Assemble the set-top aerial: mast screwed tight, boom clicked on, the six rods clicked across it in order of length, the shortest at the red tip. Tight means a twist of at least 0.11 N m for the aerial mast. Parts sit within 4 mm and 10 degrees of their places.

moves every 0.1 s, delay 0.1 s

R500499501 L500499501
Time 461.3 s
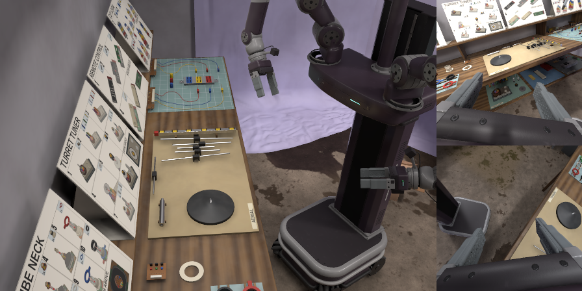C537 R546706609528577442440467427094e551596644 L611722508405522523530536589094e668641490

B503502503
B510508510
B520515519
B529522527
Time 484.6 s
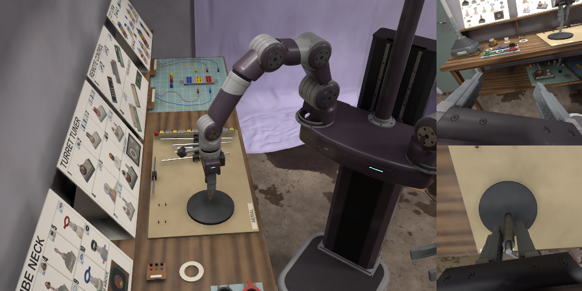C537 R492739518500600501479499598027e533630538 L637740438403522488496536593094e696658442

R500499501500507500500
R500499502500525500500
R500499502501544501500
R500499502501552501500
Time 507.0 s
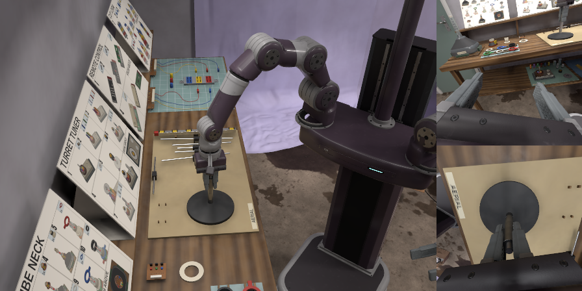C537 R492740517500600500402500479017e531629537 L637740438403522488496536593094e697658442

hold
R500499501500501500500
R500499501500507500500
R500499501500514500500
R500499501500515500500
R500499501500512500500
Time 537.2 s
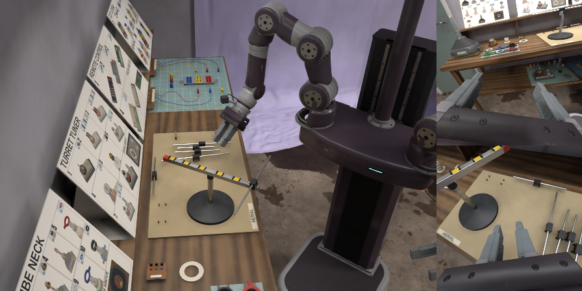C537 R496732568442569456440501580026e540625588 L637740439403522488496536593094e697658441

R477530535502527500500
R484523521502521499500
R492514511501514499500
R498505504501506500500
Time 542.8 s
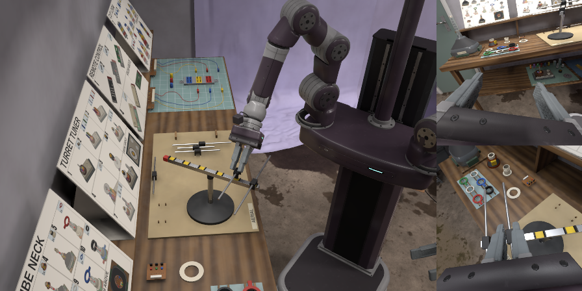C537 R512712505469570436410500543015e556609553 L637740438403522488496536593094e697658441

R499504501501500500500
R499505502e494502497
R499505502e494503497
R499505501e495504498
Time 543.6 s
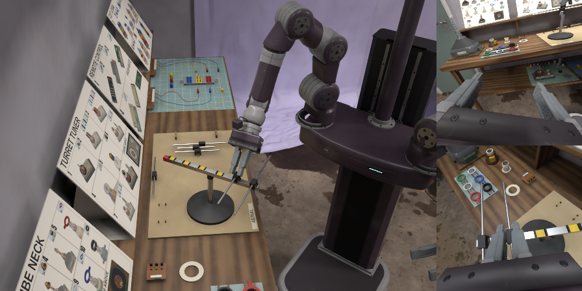C537 R512717505469571436410500543015e552611552 L637740438403522488496536593094e697658441

R500505501
R500505501
R500506501
R499509501
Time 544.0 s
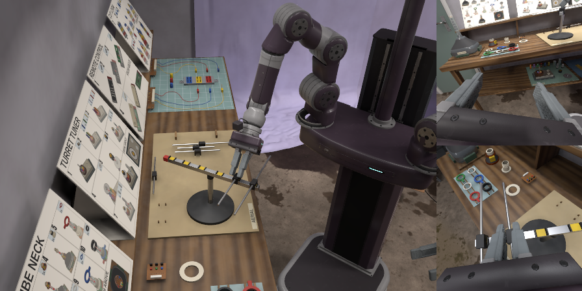C537 R512718505469570436410499543015e551612551 L637740439403522488496536593094e697658441

R499511501
R499499500501500499500
hold
hold
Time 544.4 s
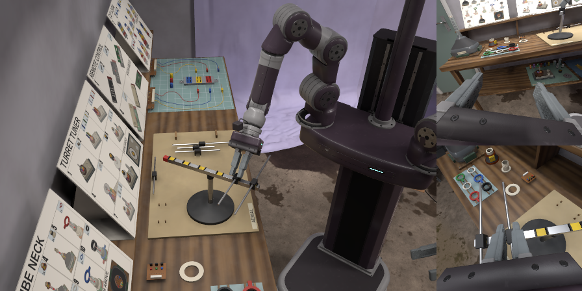C537 R512718505469570436410500543015e550613551 L637740439403522488496536593094e697659441

hold
hold
hold
R500498501
R500496501
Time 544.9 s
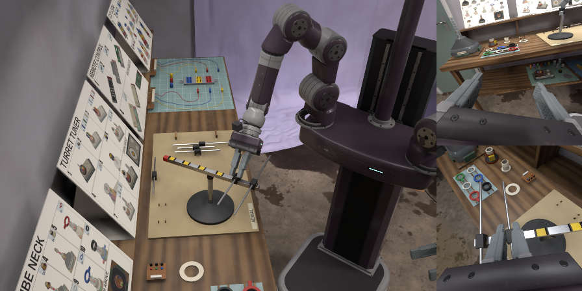C537 R512718505469571436410500543015e551612551 L637740439403522488496536593094e697658441

hold
hold
hold
R501499501500500500500
hold
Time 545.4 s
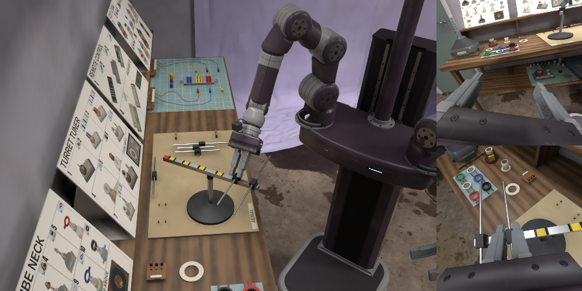C537 R511718505469571436410500543015e551612551 L637740438403522488496536593094e697658441

hold
hold
R500499501
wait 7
R500499501500500500514
hold
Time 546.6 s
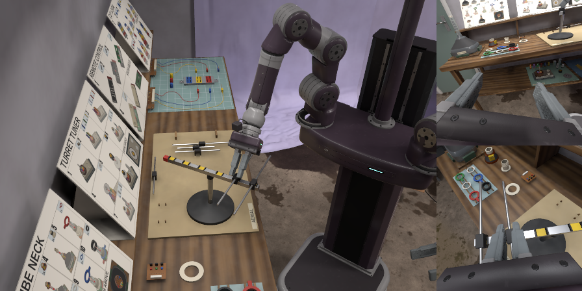C537 R512718505469571437410500543015e551612551 L637740438403522488496536593094e697658441

R500500501
hold
R500499501
R501494504
R502488509
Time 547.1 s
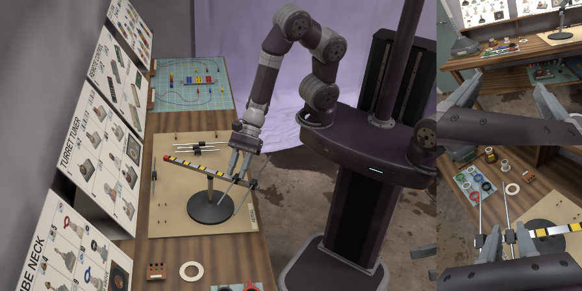C537 R511718505469571437410500543029e551612551 L637740438403522488496536593094e697658441

R501486522
R498487535
R493494548499504500500
R490503556499509501495
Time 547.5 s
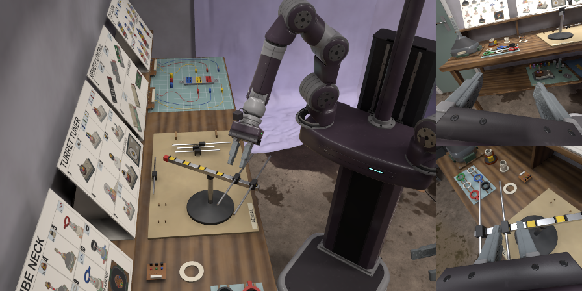C537 R512712514469571437410499543029e555608557 L637740438403522488496536593094e697659441

R489509559499514501500
R488511558500518501500
R488513558500519502500
R489515558500519502500
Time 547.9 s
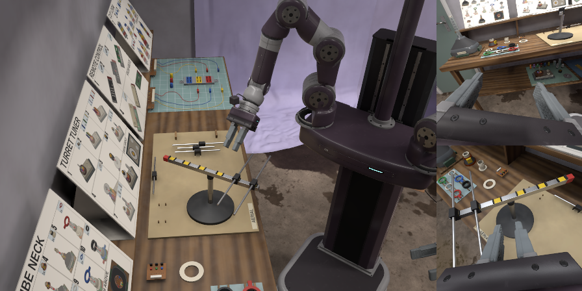C537 R507715540456569442420499560024e553610569 L637740439403522488496536593094e697658441

R489517558500520501500
R488519558499520501500
R488520558500520502500
R489521558500521502500
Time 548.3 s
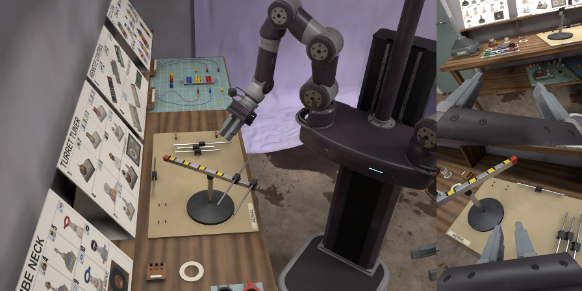C537 R502723565440567456440499580024e550617584 L637740439403522488496536593094e697658441

R488524558500523501500
R487526557500525501500
R485529553500523502500
R484532547500520502500
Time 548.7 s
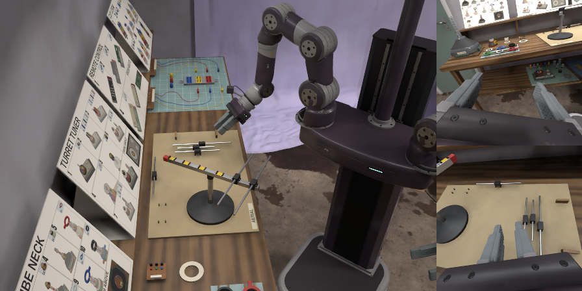C537 R497733591427564477470500595024e547628597 L637740439403522488496536593094e697658441

R487527533500514501500
R490519519501507500500
R495510508
hold
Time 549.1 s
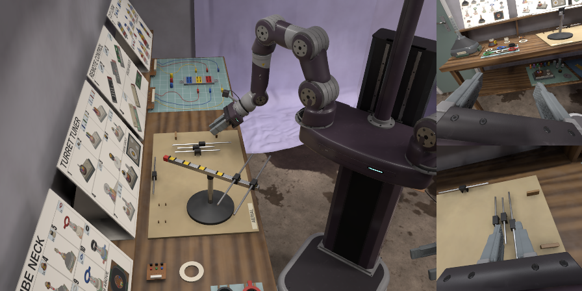C537 R491744606422562491489500599024e543640604 L637740439403522488496536593094e697658441

hold
R500500500
R499501500500500500497
R495505500
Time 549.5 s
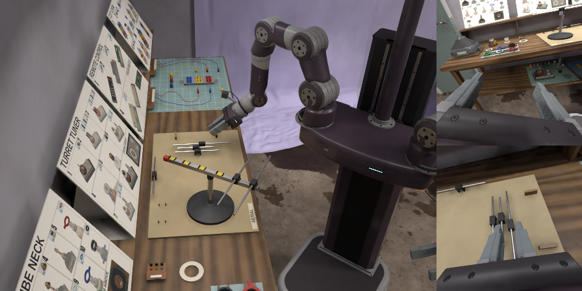C537 R491745606422563492490500599024e543641604 L637740439403522488496536593094e697658441

R490509499500501500500
R485513498
R482516498
R483516499500500499500
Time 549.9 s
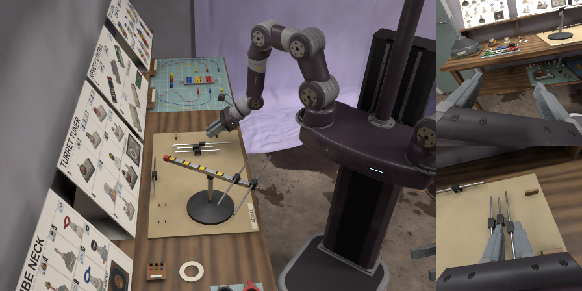C537 R486749606422563493491500600021e539645603 L637740439403522488496536593094e697658441

R487514499
R491511499
R495507499
R498504500
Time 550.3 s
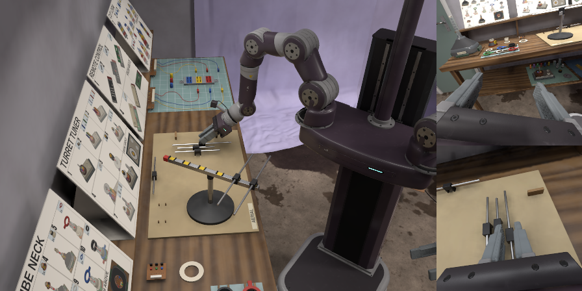C537 R480756605423563492490500600021e534651602 L637740439403522488496536593094e697658441

hold
hold
R500499500500500500479
hold
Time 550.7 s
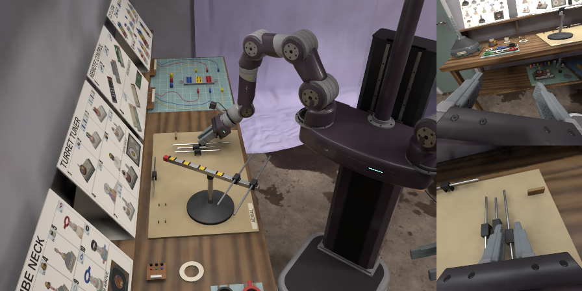C537 R479757605423563493491500600021e534652602 L637740439403522488496536593094e697658441

hold
hold
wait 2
R501494500
R502485499500499500500
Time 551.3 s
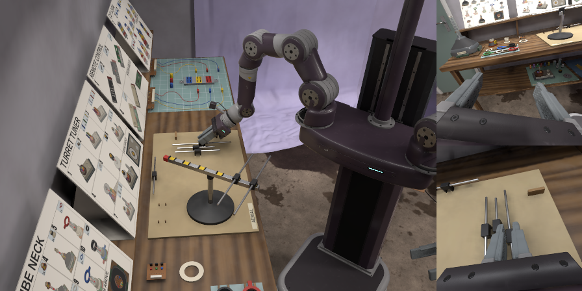C537 R479756605423563493490500600015e533652602 L637740439403522488496536593094e697658441

R503472494500494500500
R504461486500489500500
R506454473499484501500
R507452461499480500500
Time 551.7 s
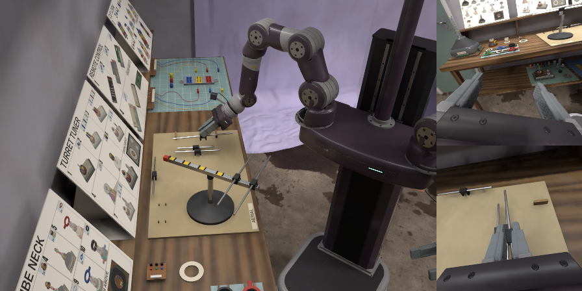C537 R481743600424563485480499598015e537641600 L637740439403522488496536593094e697658441

R508457453499480500500
R509463449499481500500
R509468447499482500500
R509472447499484500500
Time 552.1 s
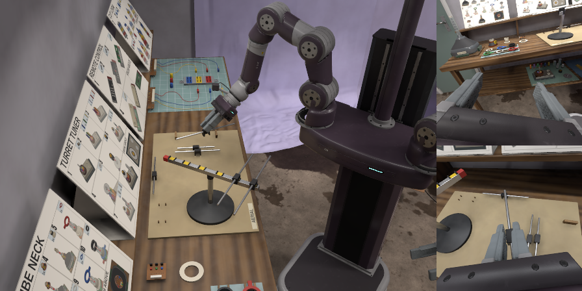C537 R485725580432564465453499588015e543624590 L637740439403522488496536593094e697658441

R510475447499485500500
R510478446499485500500e506481475 Le500500501
R511481444499485500500
R511484443499485500500
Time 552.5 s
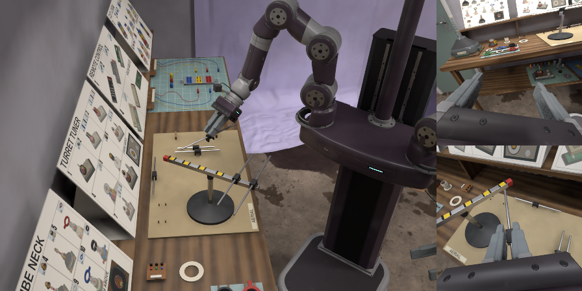C537 R490714556441564451435499576015e547614577 L637739439403522488496536593094e697658442

R512487438499484500500
R513490435499482500500
R514497438498482500500
R512503444498483500500
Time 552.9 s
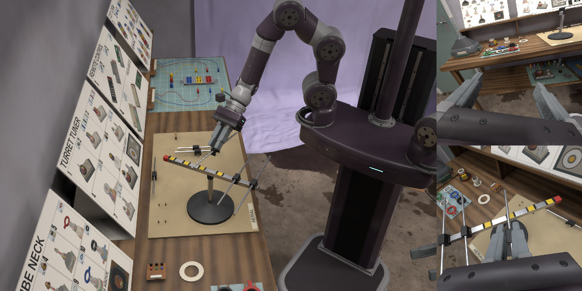C537 R495710528455564438419499558015e550610565 L637740439403522488496536593094e697658442

R509505459499487500500
R506505474499491500500
R504502487499495500500
hold
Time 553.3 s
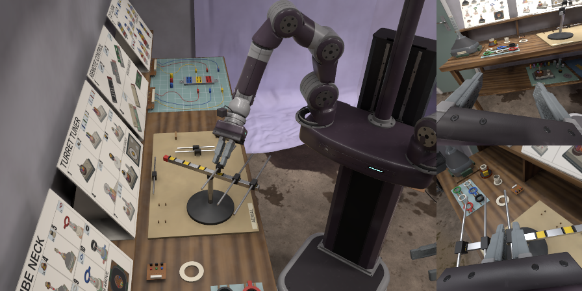C537 R499712511466564430410500544015e547612558 L637740438403522488496536593094e697658442

hold
hold
R499500501
hold
R500501501
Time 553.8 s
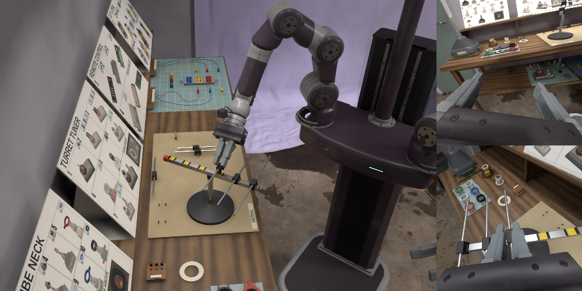C537 R499712511467563430410500543015e546613557 L637740438403522488496536593094e697658442

R499503501
R499504502
R499505502501500501500
R500505501
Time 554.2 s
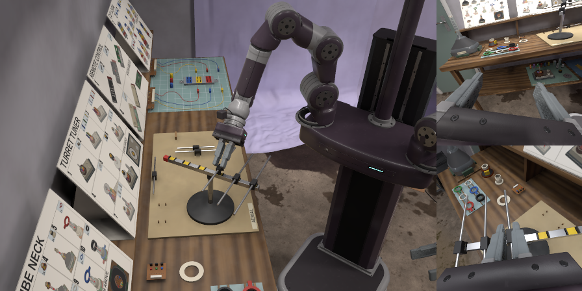C537 R498714512467563430410500543015e545614557 L637740438403522488496536593094e697658442

R500505501
R500505501
R500505501
R500505501
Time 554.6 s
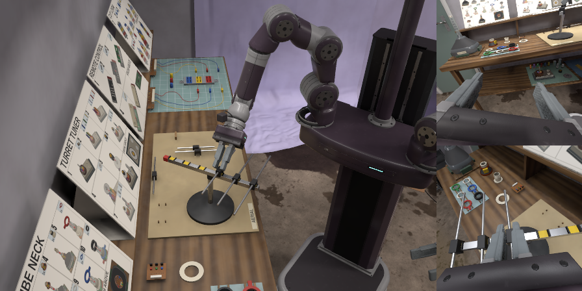C537 R498716512466564431410499543015e544615557 L637740439403522488496536593094e697658442

R500505501
R500505501
R500506501
R500508501
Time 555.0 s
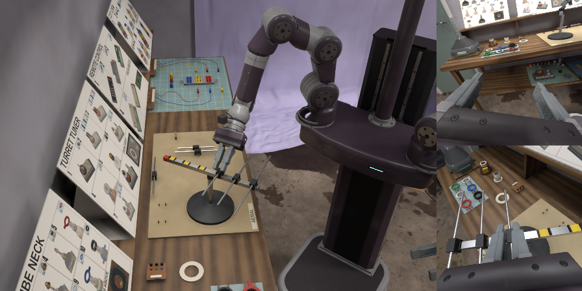C537 R499718512466563430410499543015e542617557 L637740439403522488496536593094e697658442

R499510500
R498501500500500500500
R499500500501500499500
R499500500
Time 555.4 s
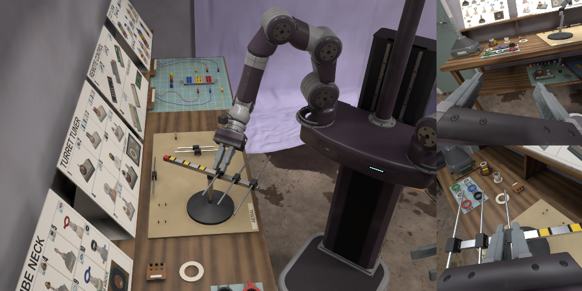C537 R499718512466562430410499543015e542618557 L637740439403522488496536593094e697659442

hold
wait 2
R499499500
R499498500
R499497500
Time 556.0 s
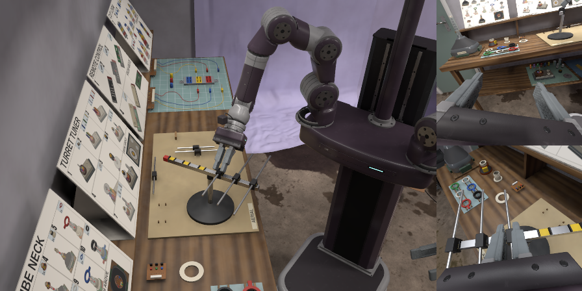C537 R499718512466563431410499543015e542617557 L637740439403522488496536593094e697658442

hold
hold
R500499501500500500500
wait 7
R500499501500500500514
hold
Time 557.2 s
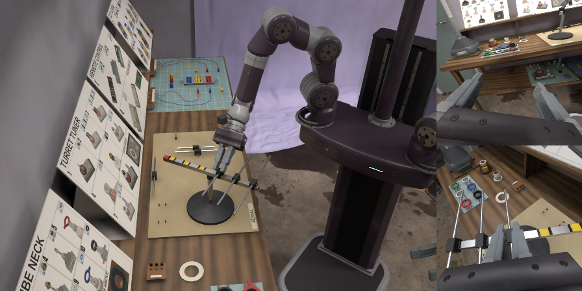C537 R499718512466564431410499543015e542617557 L637740438403522488496536593094e697658442

hold
hold
R500499501
R501494504
R500488510
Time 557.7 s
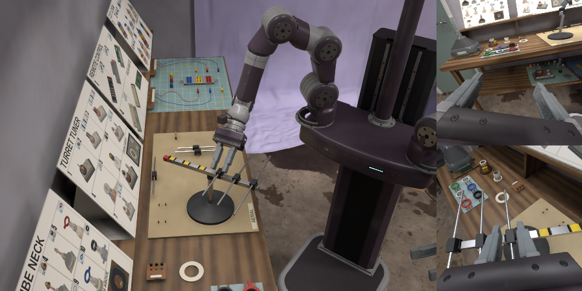C537 R499717512466564431410499543029e542617557 L637740438403522488496536593094e697658442

R496487523
R490493536500501499500
R480503544
R471511548
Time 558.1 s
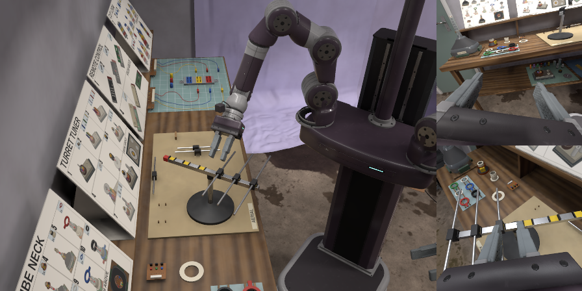C537 R496713524466564431410499544029e544613563 L637740438403522488496536593094e697658442

R466518548500500501500
R464521545501499503500
R464522542502497504500
R463524539503495505500
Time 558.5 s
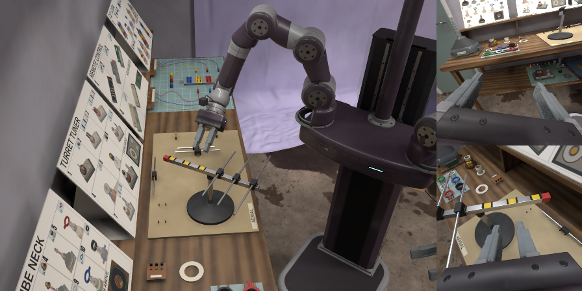C537 R481721544466564431409497542029e533622575 L637740439403522488496536593094e697658442

R461526537505493508500
R458528535506491509500
R457530531507488510500
R458531525509487512500
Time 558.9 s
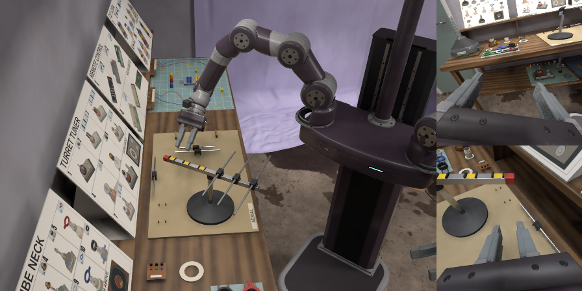C537 R463733560469565431405485528029e521637586 L637740439403522488496536593094e697658442

R465525515509488511500
R473519507508489509500
R476517504507489508500
R478516502507490507500
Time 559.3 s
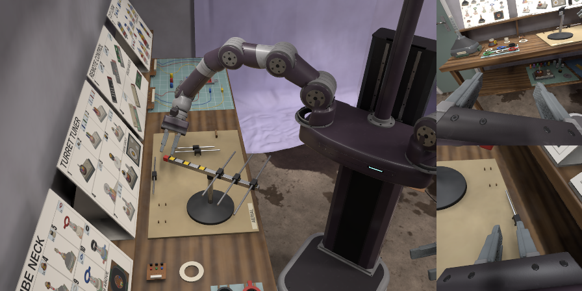C537 R449744566473569433405469507029e512654589 L637740439403522488496536593094e697658442

R485512499506493506500
R493506498503496504500
hold
hold
